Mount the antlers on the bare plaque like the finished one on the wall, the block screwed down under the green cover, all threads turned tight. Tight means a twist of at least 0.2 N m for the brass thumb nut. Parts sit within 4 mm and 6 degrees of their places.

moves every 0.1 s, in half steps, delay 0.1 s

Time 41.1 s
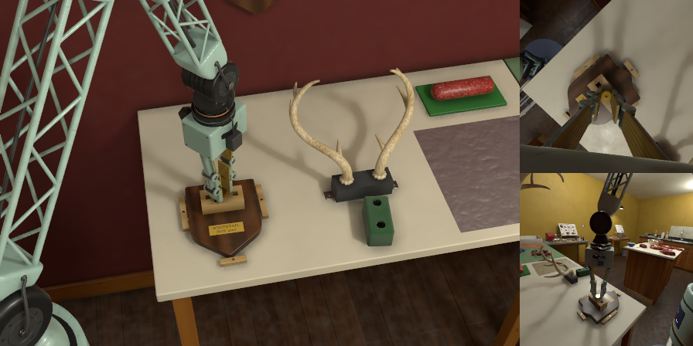C548 R468807511500600500565500576023e439615472

R500500500500560500500
R500500500500574500500
R500500500500564500500
R498500499500544500500
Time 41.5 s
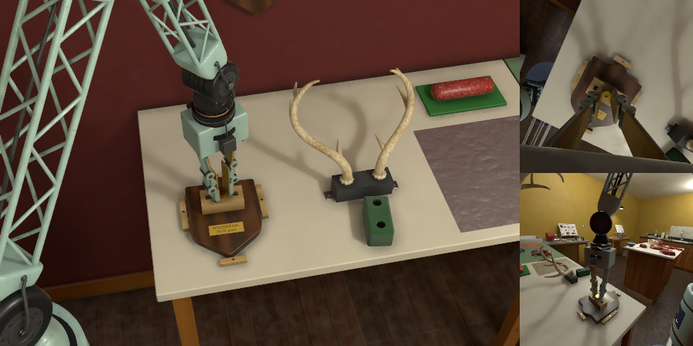C548 R468807511500600500591500542023e439615472

R498500499500532500500
R498500499500528500500
R500500500500528500500
R498500499500528500500
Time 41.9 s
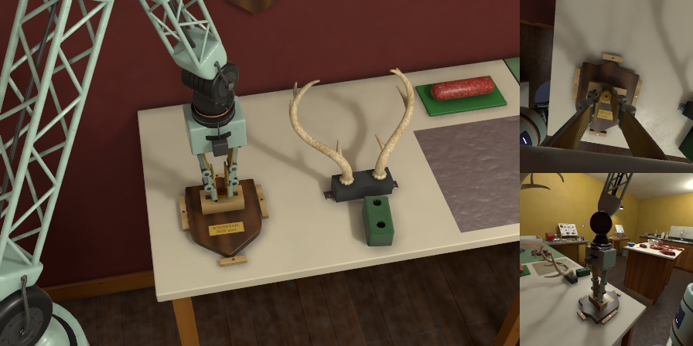C548 R468807511500600500598500519023e439615472

R498500499500528500500
R498500499500532500500
R498500499500552500500
R498500499500572500500
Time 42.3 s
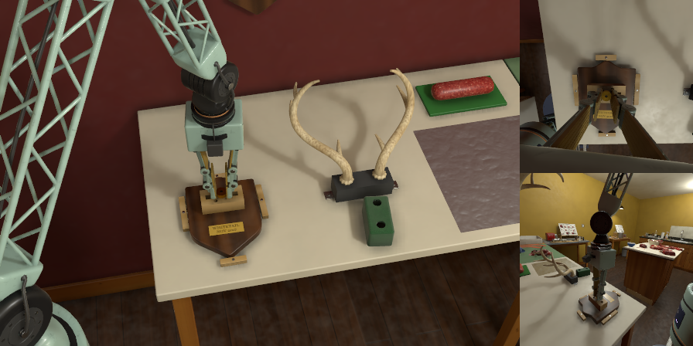C548 R468807511500600500600500496023e438615472

R498500499500580500500
R498500499500582500500
R498500499500584500500
R498500499500584500500
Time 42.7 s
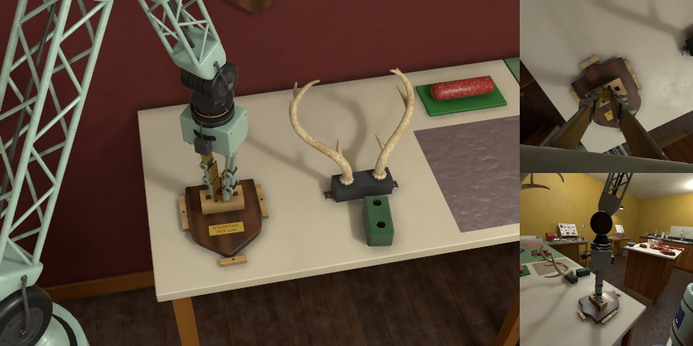C548 R468807511501600500577500436023e438615472

R498500499502584501500
R498500499502584501500
R498500499502584501500
R498500499499584502500
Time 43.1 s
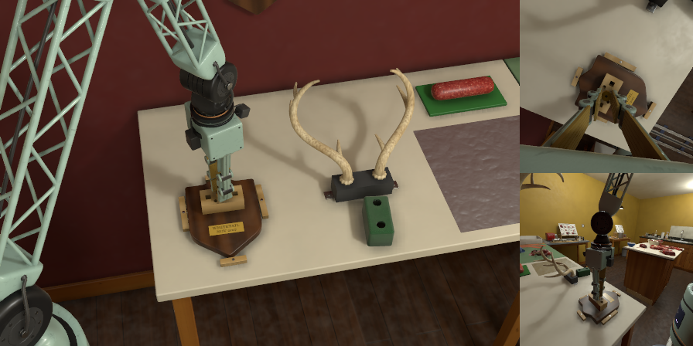C548 R468807511501600500534500406023e438615472

R498500499500582503500
R498500499502582501500
R498500499500584500500
R498500499500584500500
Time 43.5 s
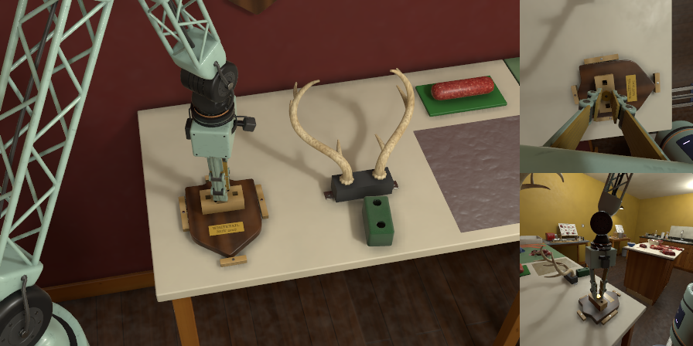C548 R468807511501600500475500403023e438615472

R500500500500584500500
R500500500502584501500
R500500500502584501500
R500500500500580500500
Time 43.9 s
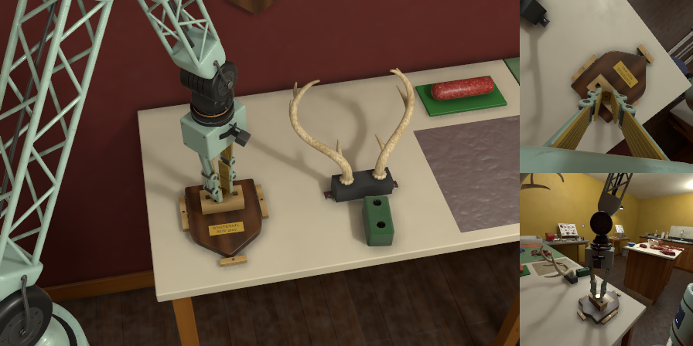C548 R468807511500600500424500435023e438615472

R500500500500562500500
R500500500500542500500
R500500500500530500500
R500500500500528500500
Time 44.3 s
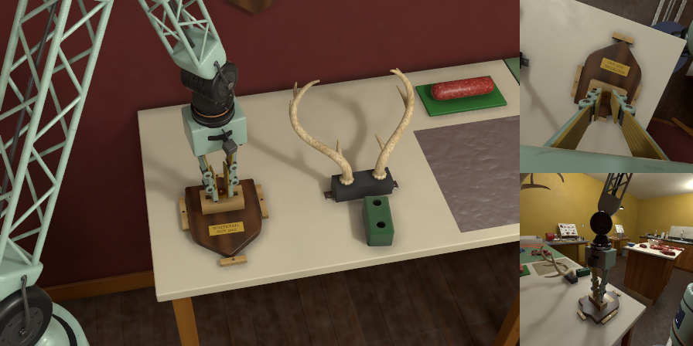C548 R468807511500600500404500471023e438615472

R500500500500528500500
R500500500500528500500
R500500500500528500500
R500500500500538500500
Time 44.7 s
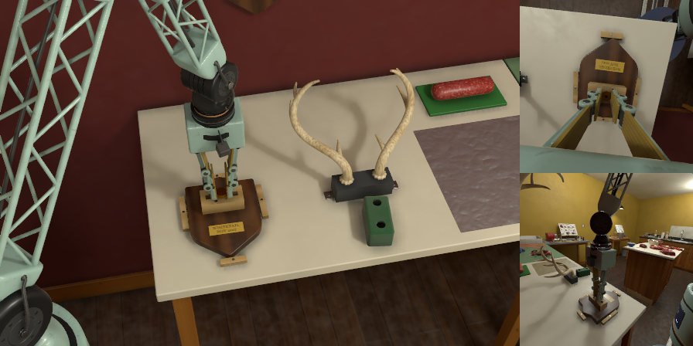C548 R468807511500600500400500491023e438615472

R500500500500558500500
R500500500500574500500
R500500500500558500500
R500500500500526500500
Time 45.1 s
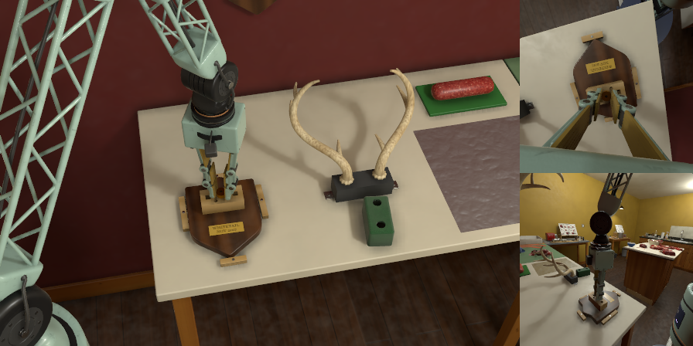C548 R468807511500600500405500533023e438615472

hold
hold
R500500500500498500511
R500500500500490500500
R500500500500462500500
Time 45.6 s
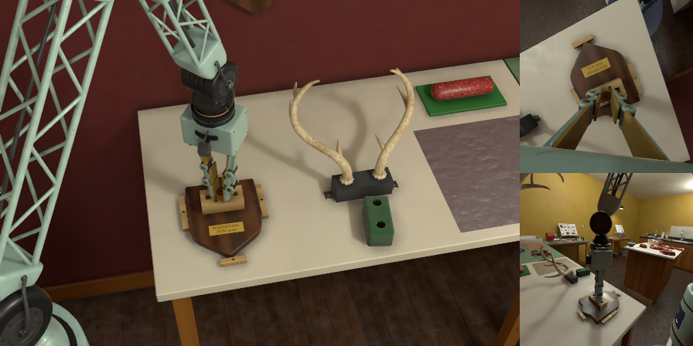C548 R468807511500600500407500537023e439615472

R500500500500432500500
R500500500500414500500
R500500500500412500500
R500500500500412500500
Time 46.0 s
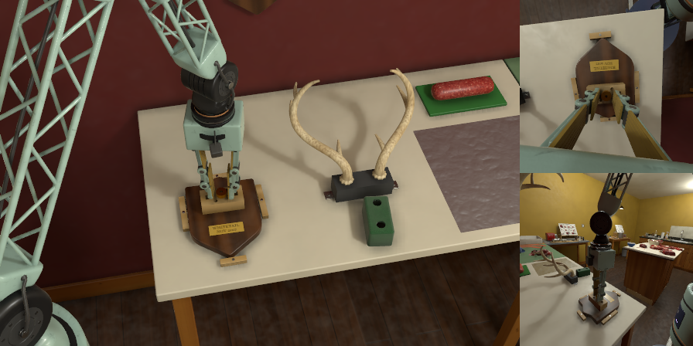C548 R468807511500600500401500489034e438615472

R500500500500414500500
R500500500500414500500
R500500500500414500500
R500500500500416500500
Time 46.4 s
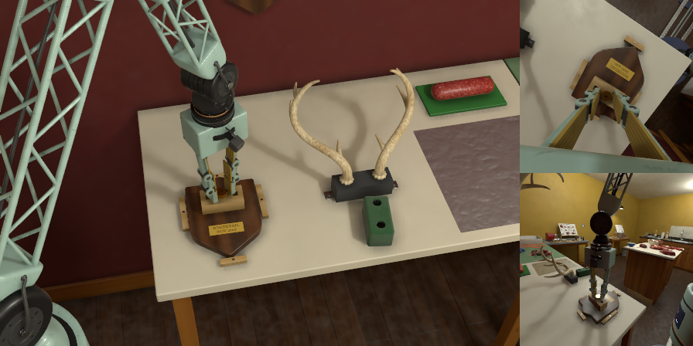C548 R468807511500600500426500433034e438615472

R500500500500418500500
R500500500500418500500
R500500500500416500500
R500500500500416500500
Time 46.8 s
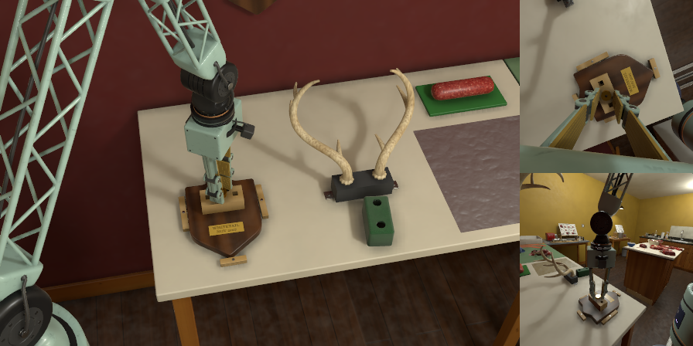C548 R468807511500600500477500403034e438615472

R500500500500418500500
R500500500500418500500
R500498500500418500500
R500498500500416500500
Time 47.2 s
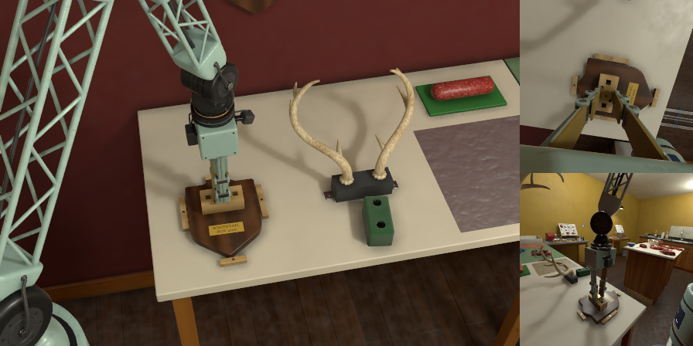C548 R468807511500600500536500407034e439615472

R500500500500416500500
R500502500500416500500
R500500500500418500500
R500498500501418498500
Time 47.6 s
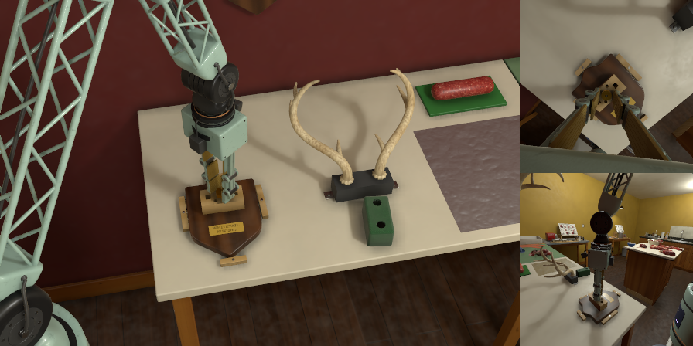C548 R468807511500600500583501444034e439615472

R500500500501418498500
R500500500500416500500
R502500501498416499500
R502500501498416499500
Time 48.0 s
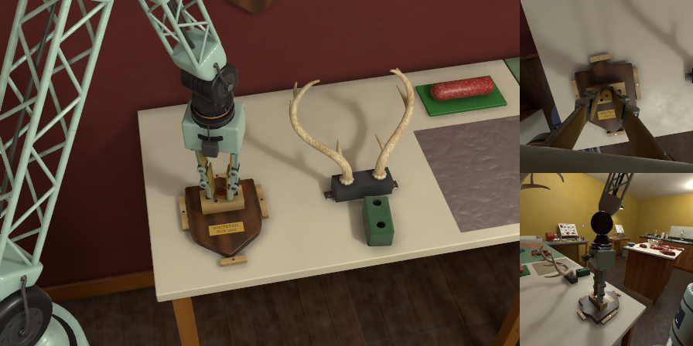C548 R468807511500600501600500501034e439615471

R500500500500418500500
R500500500500418500500
R498500499500418500500
R498500499500416500500
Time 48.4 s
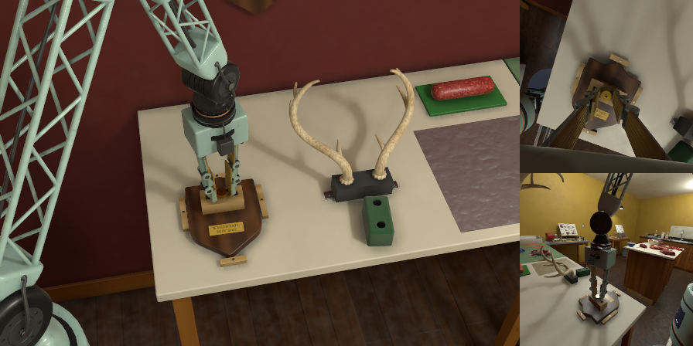C548 R468807511500600500582500557034e439615472

R501500498500414500500
R500500500500414500500
R500500500500414500500
R500500500500414500500
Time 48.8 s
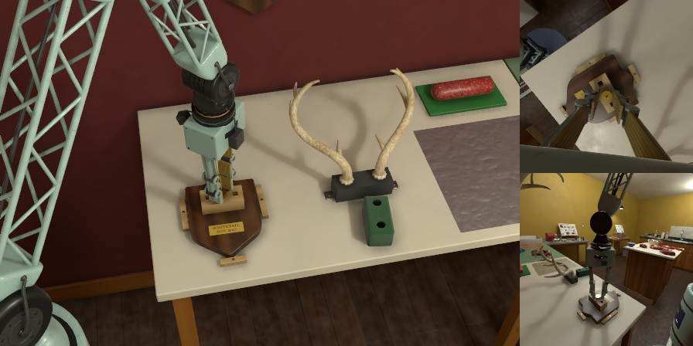C548 R468807511499600500534500594034e439615472

R500498500500414500500
R500500500500414500500
R500500500500424500500
R500500500500456500500
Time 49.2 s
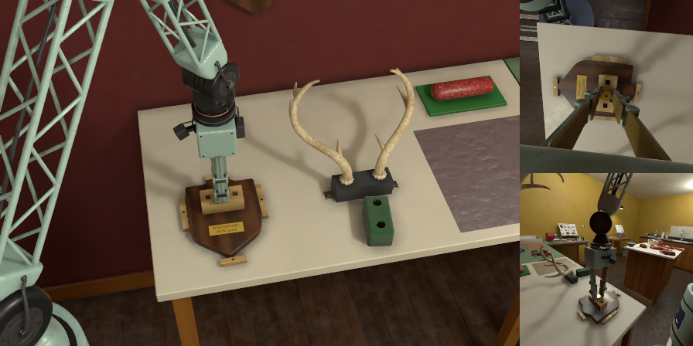C548 R468807511499600500473500596034e439615472

hold
hold
R500500500500502500466
R500500500500510500500
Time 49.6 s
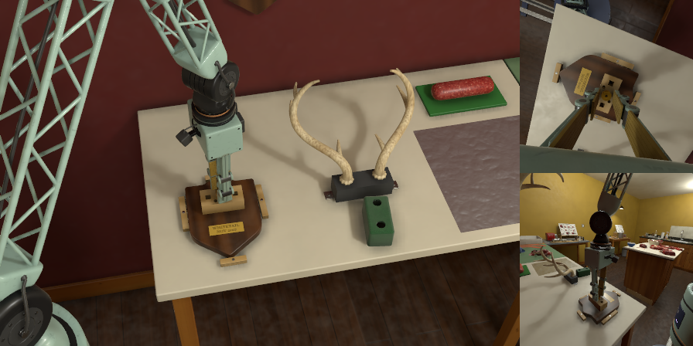C548 R468807511499600500461500592034e439615472

R500500500500538500500
R500500500500568500500
R500500500500584500500
R500500500500588500500
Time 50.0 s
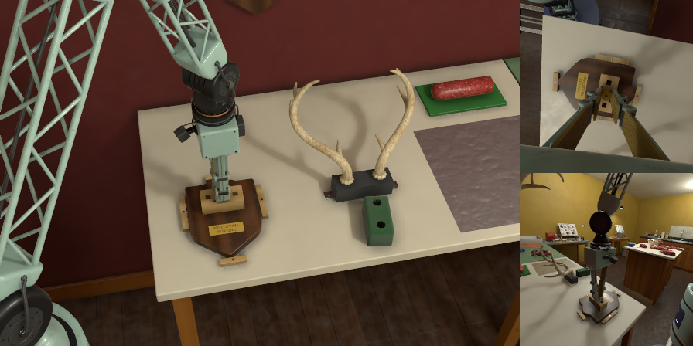C548 R468807511499600500493500600024e439615472

R500500500500588500500
R500500500500586500500
R500500500500586500500
R500500500500586500500
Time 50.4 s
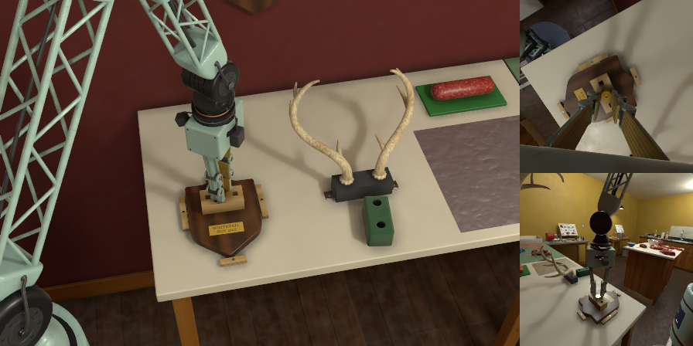C548 R468807511500600500553500585024e439615472

R500500500500584500500
R500500500500584500500
R500500500500584500500
R500500500500584500500
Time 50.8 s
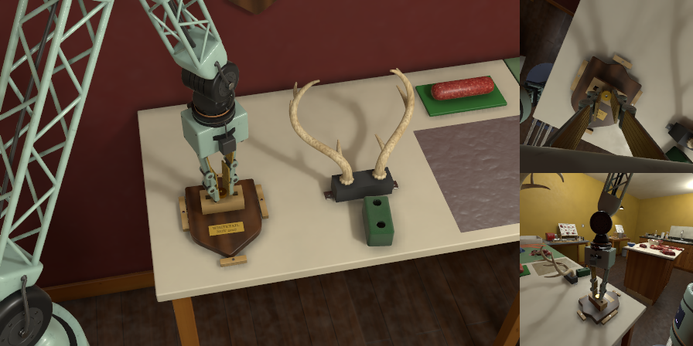C548 R468807511500600500592500538024e439615472

R500500500500582500500
R500500500500582500500
R498500499500582500500
R498500499500584500500
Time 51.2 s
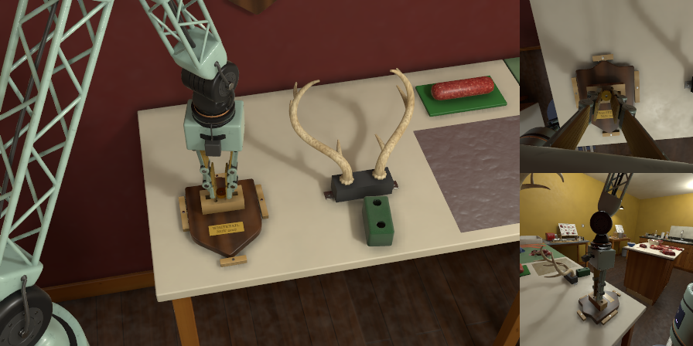C548 R468807511500600500598500480024e438615472

R500500500500584500500
R500500500500584500500
R500500500500584500500
R500500500500582500500
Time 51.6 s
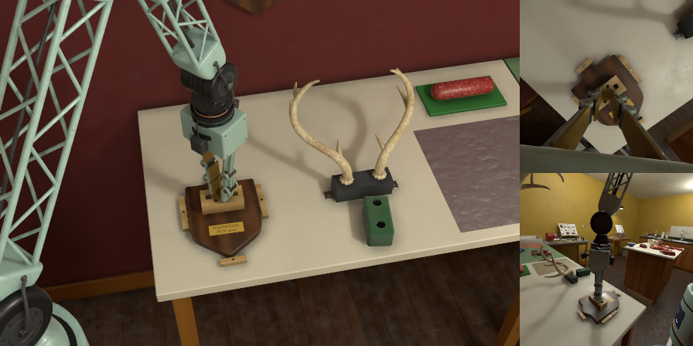C548 R468807511501600500569500428023e438615472

R500500500502582501500
R500500500502582501500
R500500500500584500500
R500500500500584500500
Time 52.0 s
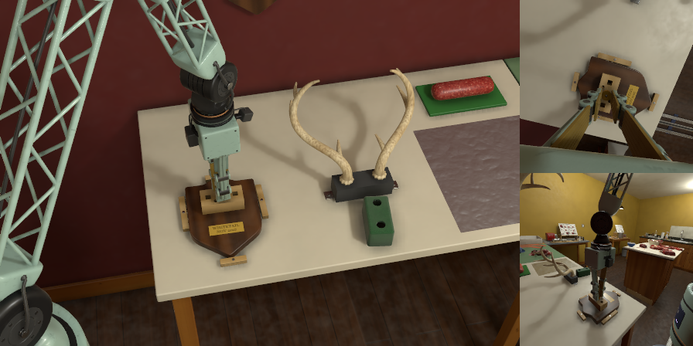C548 R468807511500600500516500401023e438615472

R500500500500584500500
R500500500502584501500
R500502500502582501500
R500502500500582500500
